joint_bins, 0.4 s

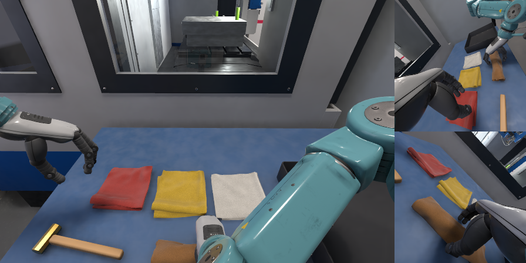R joints 108 9 -110 136 51 -97 130, 368 -18 34, 0 0 -100, 100 0 0, 62, tips 15 8 124, 21 85 125, 4 85 125. L joints 96 72 -66 113 111 -73 -10, 458 250 187, -15 -9 -98, -58 82 1, 32, tips 15 -23 124, 21 -70 126, 4 -71 125. Torso joints 201. Base. Head 0 36. Camera 203 0 470, 81 0 -58, 0 -100 0

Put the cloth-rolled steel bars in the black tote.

125 127 124 127 124 129 129 164 128 128 128 128 128 128 128 128 128 128 128 128 128 128 128 128 86 128 128 128 128 128 128 128 128 128 128 128 128 128 128 128
